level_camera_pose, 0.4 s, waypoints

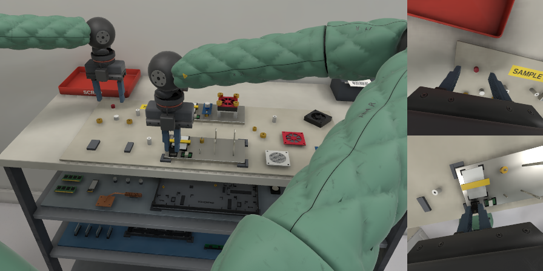R -78 523 694, 0 100 -1, 100 0 -10, 15. L -295 524 953, 0 100 0, 100 0 -10, 64. Camera 569, 0 58 82, 100 -1 0
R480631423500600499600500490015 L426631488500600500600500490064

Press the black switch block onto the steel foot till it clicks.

R481631423500600499600500490007 L427631488
